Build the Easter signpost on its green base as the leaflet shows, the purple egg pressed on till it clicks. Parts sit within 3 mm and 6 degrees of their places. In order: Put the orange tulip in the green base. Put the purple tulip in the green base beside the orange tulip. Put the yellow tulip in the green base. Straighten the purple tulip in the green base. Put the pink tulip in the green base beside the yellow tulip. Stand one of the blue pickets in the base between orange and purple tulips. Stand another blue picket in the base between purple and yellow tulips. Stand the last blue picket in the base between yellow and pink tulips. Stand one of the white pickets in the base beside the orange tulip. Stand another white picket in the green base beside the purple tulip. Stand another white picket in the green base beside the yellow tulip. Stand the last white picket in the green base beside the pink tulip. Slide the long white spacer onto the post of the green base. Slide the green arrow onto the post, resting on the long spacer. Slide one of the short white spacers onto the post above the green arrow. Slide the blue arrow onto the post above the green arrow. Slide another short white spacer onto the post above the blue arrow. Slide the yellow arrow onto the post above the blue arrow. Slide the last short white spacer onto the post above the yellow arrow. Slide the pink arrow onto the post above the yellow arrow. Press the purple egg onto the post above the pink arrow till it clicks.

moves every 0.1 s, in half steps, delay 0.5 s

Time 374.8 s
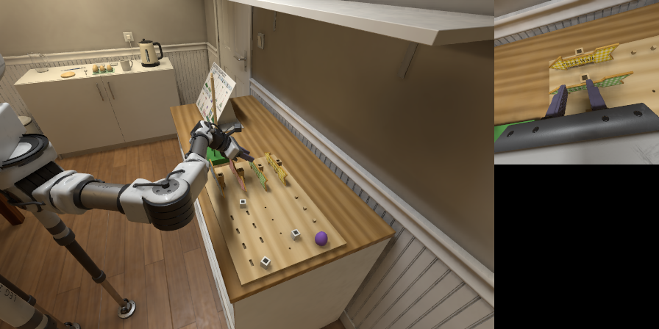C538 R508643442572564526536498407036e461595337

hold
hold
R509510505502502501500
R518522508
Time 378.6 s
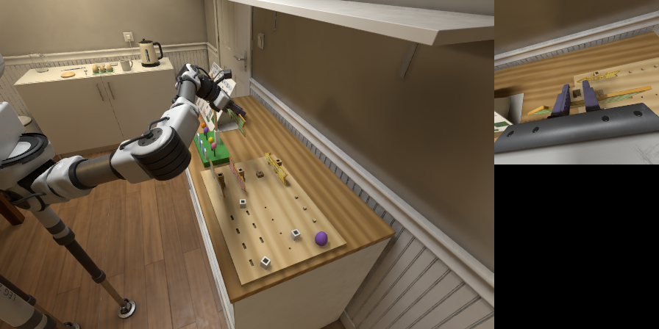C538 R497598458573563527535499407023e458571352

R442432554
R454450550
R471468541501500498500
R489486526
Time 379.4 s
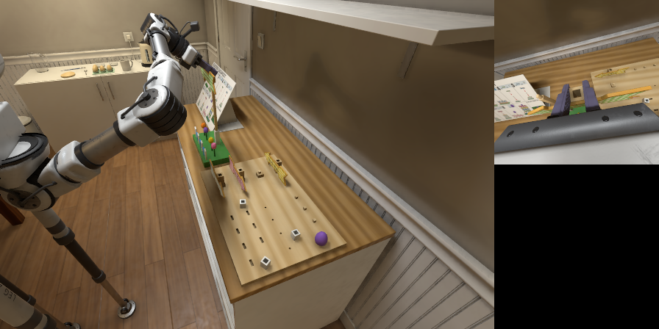C538 R472568478573564527535499406023e452560379

R501500522
R499502546
R497502571
R496504581
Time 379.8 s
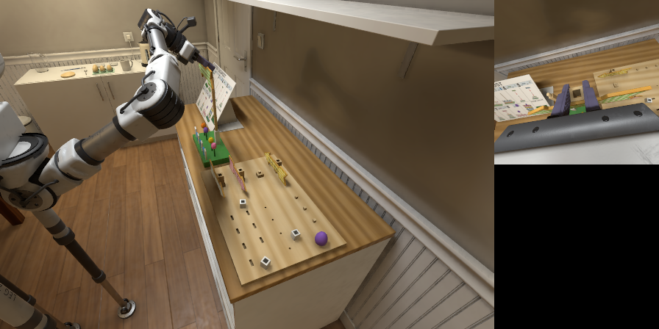C538 R470566481573563527535499406023e450559382

R497506577
R498512567
R499522540e487510532
R499532516e501512509
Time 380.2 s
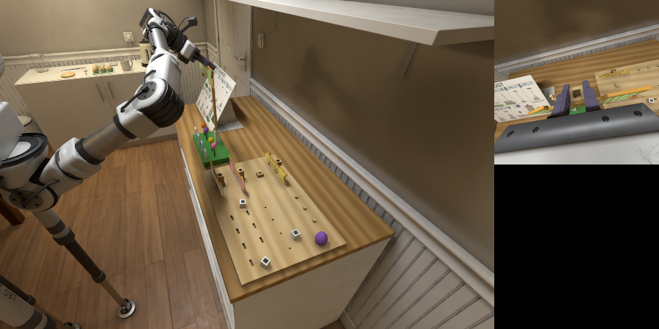C538 R471567485573563527535499406023e449559386

R500536500e511512493
R501542498e513516494
R500558500499500502500e515522492
R504580501
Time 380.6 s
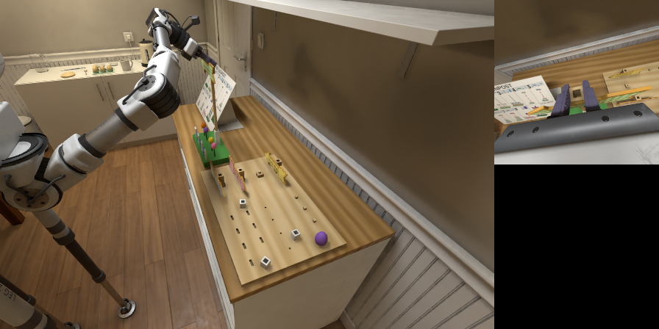C538 R470568499573563526535499406023e443561400

R503592499
R503602499
R502610501
R502608501e518546496
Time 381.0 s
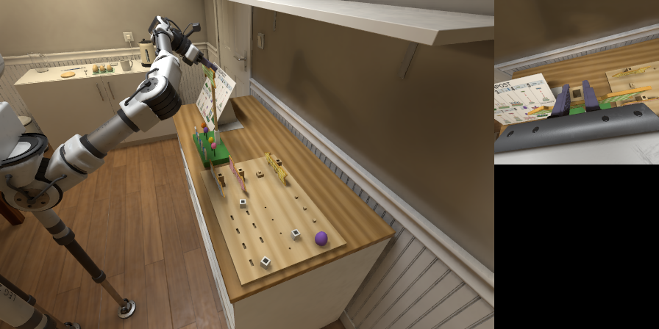C538 R470574501573563527535499406023e444563400

R502608501
R503606499
R502608501
R502604501
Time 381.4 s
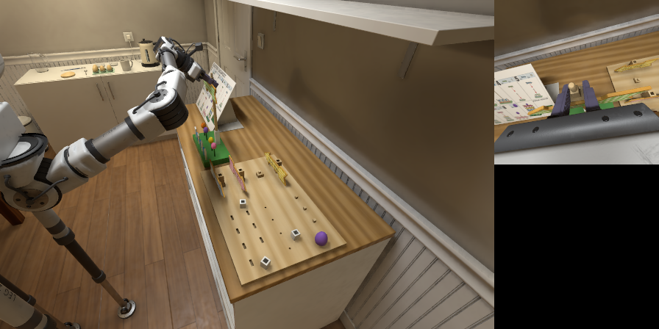C538 R470592501573563527535499406023e449571399

R502592501e506538502
R502576501
R503554499
R502536501
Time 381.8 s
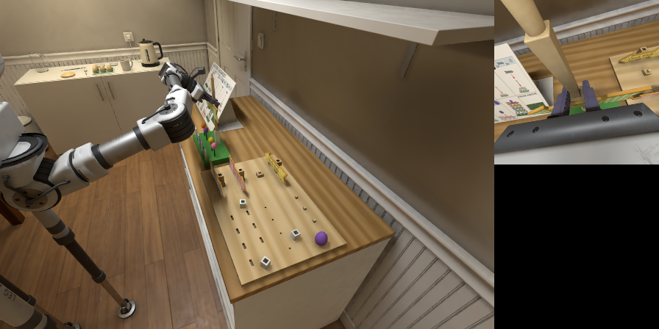C538 R470613501573563527535499407023e452581399

R502518501
R502506501
hold
hold
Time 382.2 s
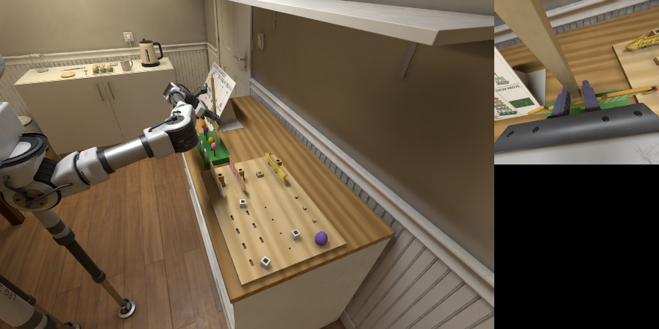C538 R470631501573563527536499407023e453589399

hold
hold
hold
hold
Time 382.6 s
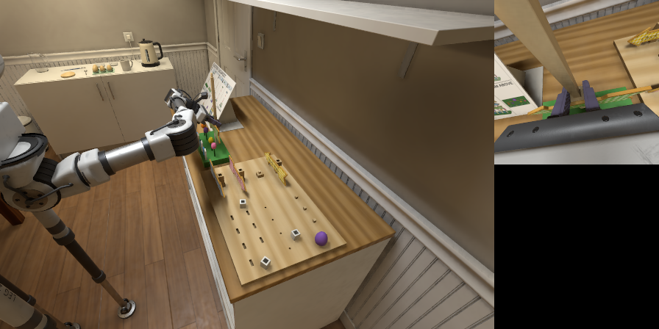C538 R470636501573563527536499407023e454592399

R502506501500500500512
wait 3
R500502500
R492488497
R480470491
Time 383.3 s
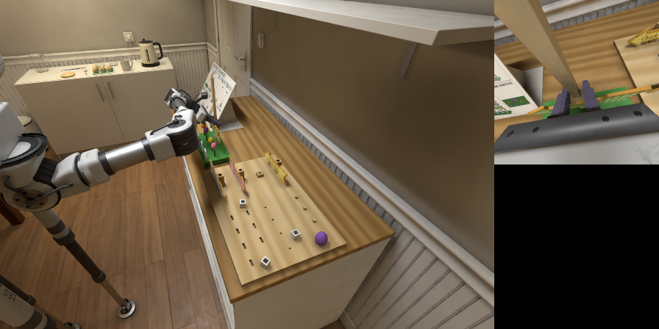C538 R470636501573563527536499407023e454592399

R465446486
R455434478
R450426466
R452422450
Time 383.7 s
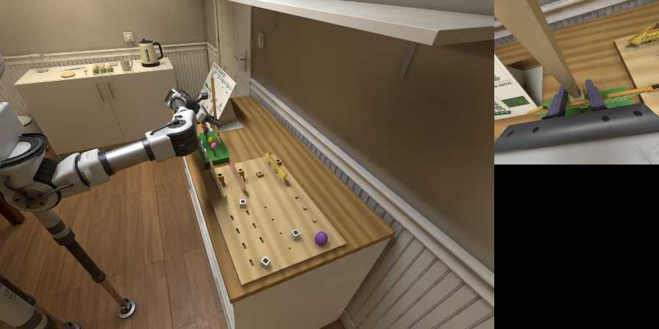C538 R470636501573563527536499407035e454592399

R474444428e515462450
R504478408e527478420
R536510398498500499500e535498398
R552526397e533510389
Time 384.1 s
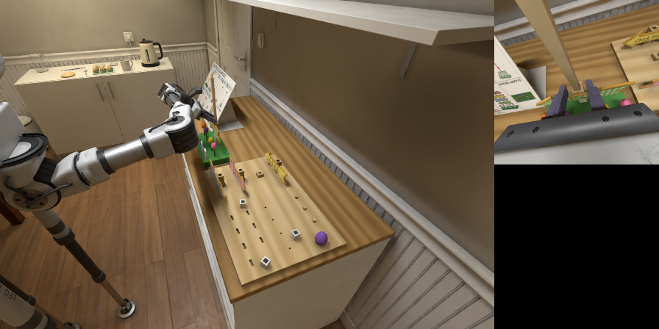C538 R464628499573563527536499407035e454588398

R559530402500498500500e526512384
R560530404
R562530405
R564530405
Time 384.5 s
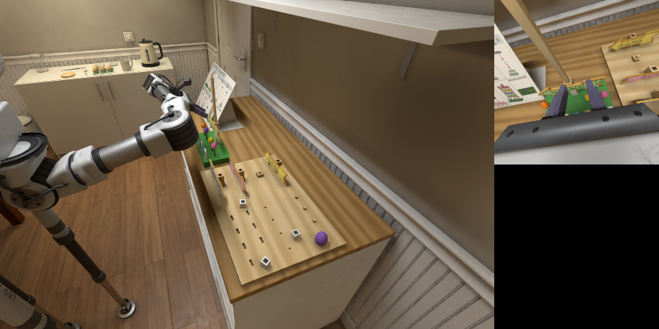C538 R458617486573563528536499407035e456581389

R563530407499498502500
R563528407
R563528407500498500500
R563528407e472514389
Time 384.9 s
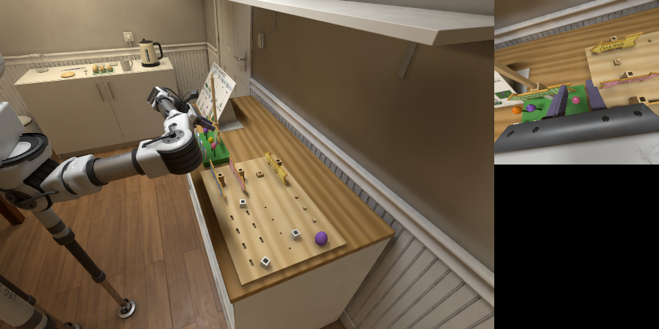C538 R469622466573563528537499407035e462583366

R565528408
R565528408500498500500
R565530408
R564530405
